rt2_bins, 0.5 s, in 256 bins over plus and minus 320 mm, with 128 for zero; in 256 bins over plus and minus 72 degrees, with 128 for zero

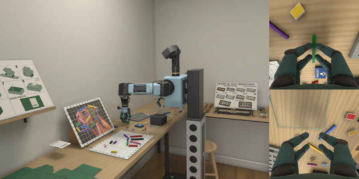R 331 -395 81, 0 1 -100, -98 -20 -1, 25, tips 19 -21 131, 19 21 131, -19 20 131, -19 -20 131. L 485 96 39, 0 0 -100, -14 -99 0, 7, tips 18 11 131, 19 -12 131, -19 -13 131, -19 10 132. Base. Camera -447 1567 585, 48 -86 -15, -87 -48 -4

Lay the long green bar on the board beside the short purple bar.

0 116 75 128 128 128 101 197 128 128 128 128 128 128 128 128 128 128 128 128 108 174 138 129 128 138 255 128 127 127 128 130 127 128 130 127 128 126 127 128 128 128
